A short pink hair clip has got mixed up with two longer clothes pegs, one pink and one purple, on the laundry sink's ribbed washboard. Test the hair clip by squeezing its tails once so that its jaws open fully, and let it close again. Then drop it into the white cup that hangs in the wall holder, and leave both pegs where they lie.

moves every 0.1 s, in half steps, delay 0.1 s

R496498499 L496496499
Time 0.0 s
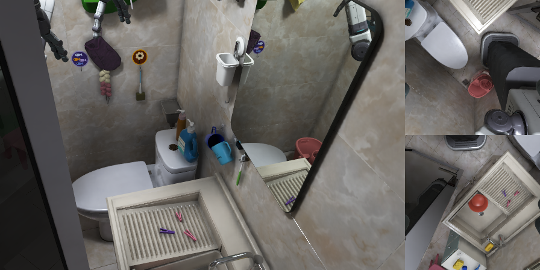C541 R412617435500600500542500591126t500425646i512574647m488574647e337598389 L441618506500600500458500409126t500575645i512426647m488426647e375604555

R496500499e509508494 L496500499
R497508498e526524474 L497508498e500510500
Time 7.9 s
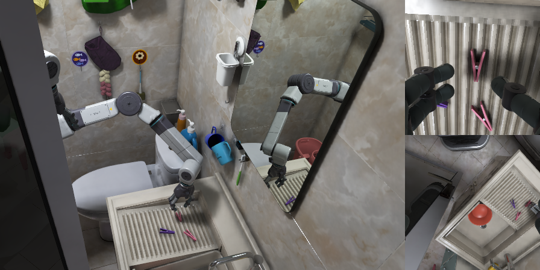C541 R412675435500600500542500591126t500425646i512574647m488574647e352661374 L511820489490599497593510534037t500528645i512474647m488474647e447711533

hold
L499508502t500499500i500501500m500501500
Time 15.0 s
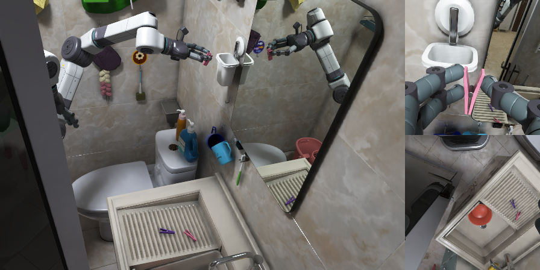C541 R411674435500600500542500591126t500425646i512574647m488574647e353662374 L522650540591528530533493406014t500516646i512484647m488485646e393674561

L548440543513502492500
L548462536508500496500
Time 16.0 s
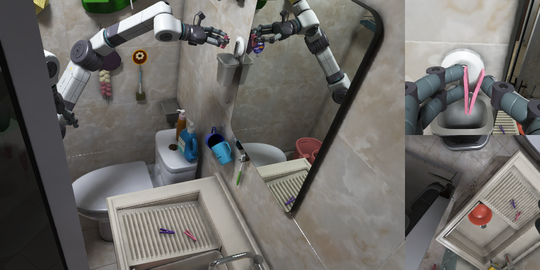C541 R411674435500600500542500591126t500425646i512574647m488574647e352662374 L537639550593521530531500405014t500516646i512484647m488485646e404674555

L502500501
L508510510
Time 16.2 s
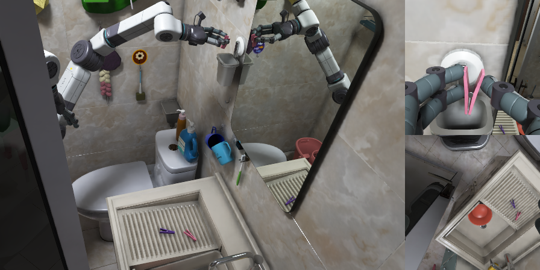C541 R412675435500600500542500591126t500425646i512574647m488574647e353662374 L537639550593521530531500405014t500516646i512484647m488485646e404674554

L515522517
L520536520499498497500
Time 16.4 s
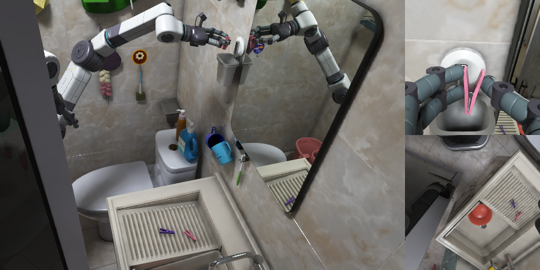C541 R411675434500600500542500591126t500425646i512574647m488574647e353662374 L538641552593521530531500405014t500516646i512484647m488485646e404674555

L518544517
L508542510500500500500e507518519
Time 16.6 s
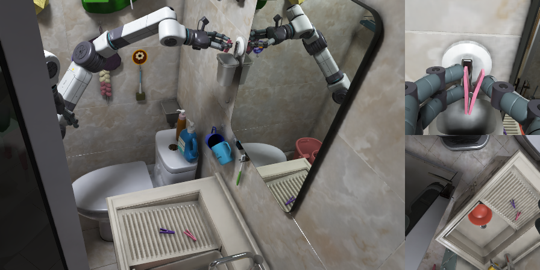C541 R412675435500600500542500591126t500425646i512574647m488574647e353662374 L541646554593520531532500405014t500516646i512484647m488485646e405676556

L501534503e503516517
L497524501e502510511
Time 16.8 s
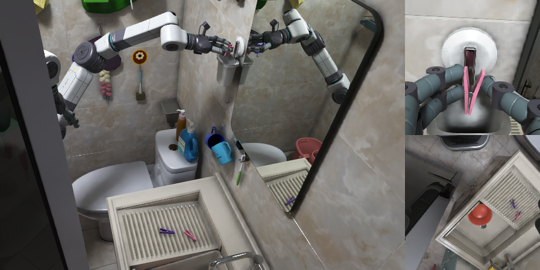C541 R412675435500600500542500591126t500425646i512574647m488574647e353662374 L542651555593520531532500405014t500516646i512484647m488485646e405678558

L495512497e502504504
Le504502501
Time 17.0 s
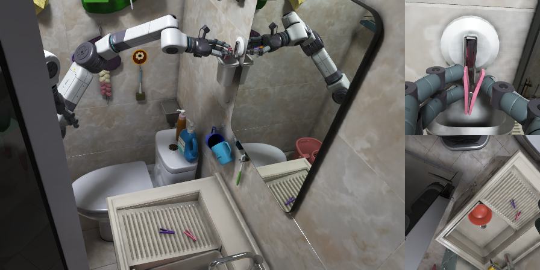C541 R411674435500600500542500591126t500425646i512574647m488574647e352662374 L542653555593520531532500405014t500516646i512484647m488485646e405679560

hold
hold
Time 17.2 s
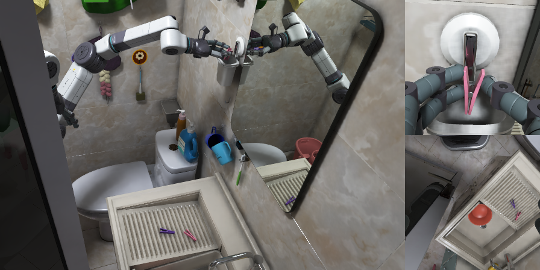C541 R411674434500600500542500591126t500425646i512574647m488574647e352662374 L542654555593520531532500405014t500516646i512484647m488485646e405679560

L496496499t500498499i500502499m500501500
L496494499t500499500i500501500m500501500
L496492499t500501500i500499500m500499500
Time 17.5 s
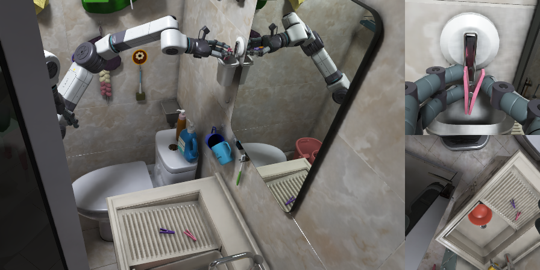C541 R412675435500600500542500591126t500425646i512574647m488574647e353662374 L542654555593521531532500405015t500516646i512484647m488485646e405679560

Lt500502500i500498500m500498500
L497492498t500502500i500498500m500497500
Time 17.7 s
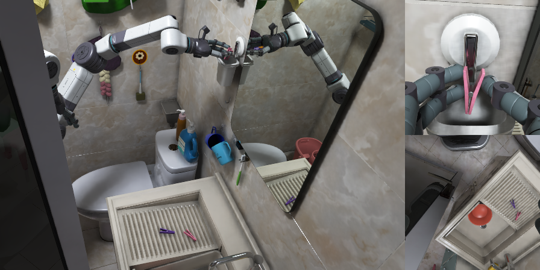C541 R412675435500600500542500591126t500425646i512574647m488574647e353662374 L542653555593521531532500405016t500517646i512483647m488485647e405679560

L494490498t500503500i500497500m500497500
L484486495t500508500i500492500m500492500
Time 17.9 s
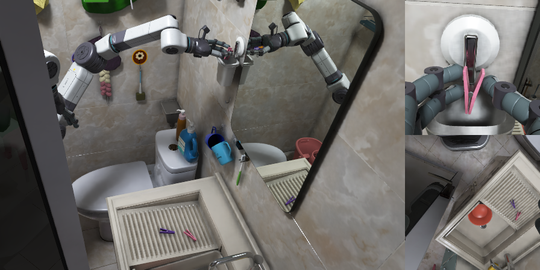C541 R411675435500600500542500591126t500425646i512574647m488574647e353662374 L543653555593521531532500405019t500518646i512482647m488483647e405679560

L472480491t500513500i500488500m500487500
L455474485500498500500t500514500i500486500m500485500
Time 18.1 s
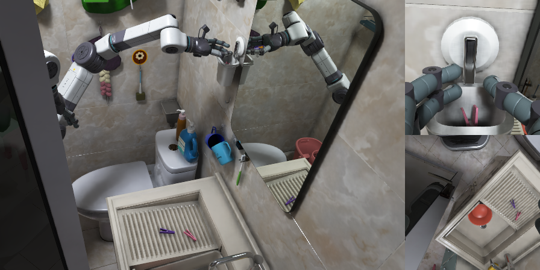C541 R412675435500600500542500591126t500425646i512574647m488574647e353662374 L542652555593521531532500405024t500521646i512479647m488481647e404678560

L439470479
L420468472
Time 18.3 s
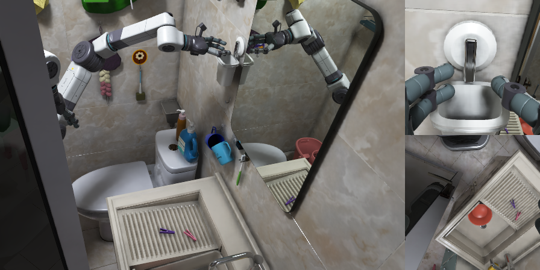C541 R412675435500600500542500591126t500425646i512574647m488574647e352662374 L538650554593521531532500405041t500530646i512471647m488472647e402678561

L410470470
L413474472
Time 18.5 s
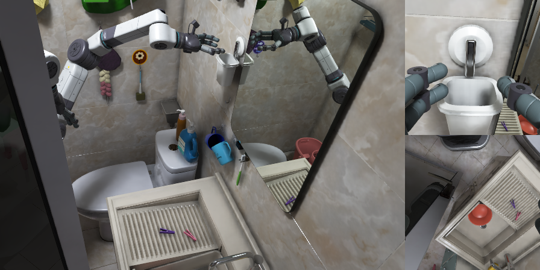C541 R412674435500600500542500591126t500425646i512574647m488574647e352662374 L530647551593520532532500405051t500534646i512466647m488467647e396676562

L424480474
L442486479
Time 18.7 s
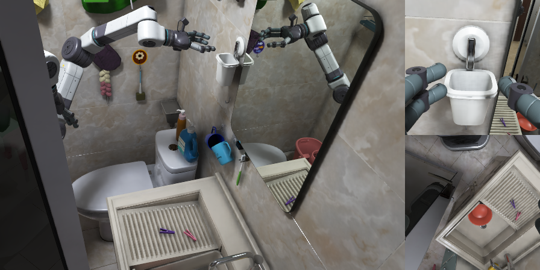C541 R411674434500600500542500591126t500425646i512574647m488574647e353662374 L520644548593520532532500405052t500535646i512466647m488466647e390676564

L461490486
L478494493
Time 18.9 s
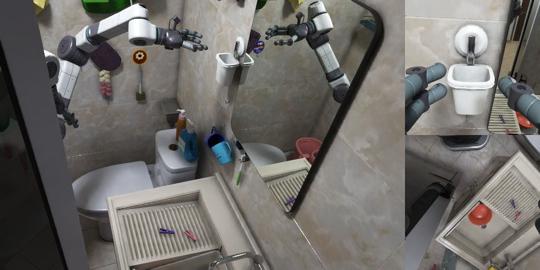C541 R411674435500600500542500591126t500425646i512574647m488574647e353662374 L514643545593520532532500405052t500535646i512466647m488466647e387676565

hold
hold
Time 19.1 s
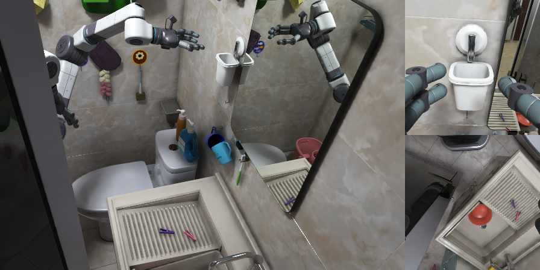C541 R412675435500600500542500591126t500425646i512574647m488574647e353662374 L512643545593520532532500405052t500535646i512466647m488466647e385676566

hold
hold
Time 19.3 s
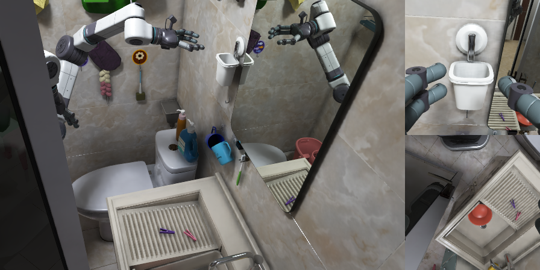C541 R412675435500600500542500591126t500425646i512574647m488574647e353662374 L512643545593521532532500405052t500535646i512466647m488466647e385676566

hold
L494496498
hold
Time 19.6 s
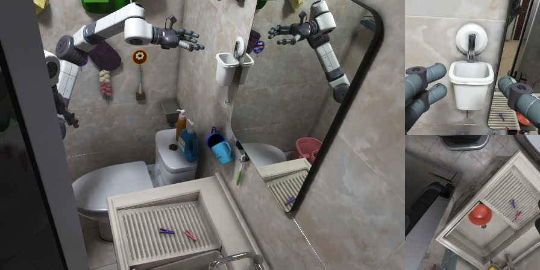C541 R411675435500600500542500591126t500425646i512574647m488574647e353662374 L512643545593521532532500405052t500535646i512466647m488466647e385676566

L495496497
hold
hold
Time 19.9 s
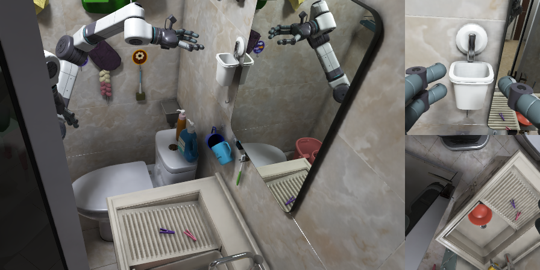C541 R411675435500600500542500591126t500425646i512574647m488574647e353662374 L511643545593521532532500405052t500535646i512466647m488466647e385676566

hold
hold
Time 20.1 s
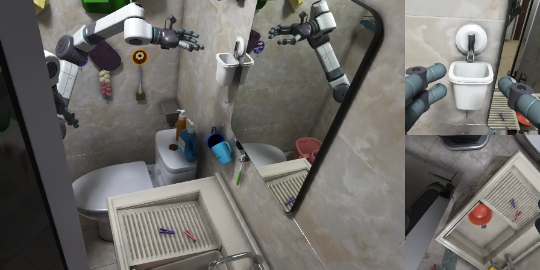C541 R412675435500600500542500591126t500425646i512574647m488574647e353662374 L511643545593521532532500405052t500535646i512466647m488466647e385676566

hold
hold
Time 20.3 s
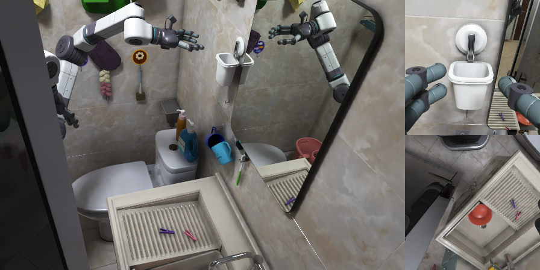C541 R412675435500600500542500591126t500425646i512574647m488574647e353662374 L511643545593521532532500405052t500535646i512466647m488466647e385676566

hold
hold
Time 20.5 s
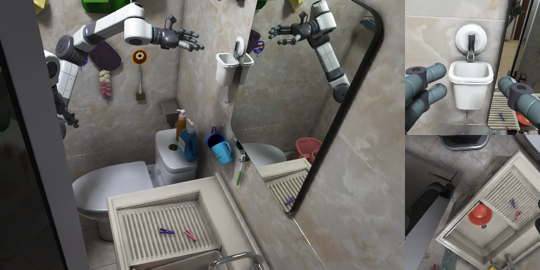C541 R412675435500600500542500591126t500425646i512574647m488574647e353662374 L511643545593521532532500405052t500535646i512466647m488466647e385676566

hold
hold
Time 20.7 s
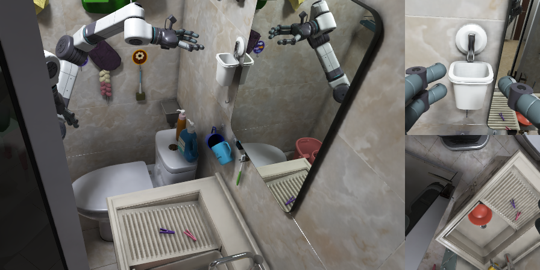C541 R412675435500600500542500591126t500425646i512574647m488574647e353662374 L511643545593521532532500405052t500535646i512466647m488466647e385676566

done
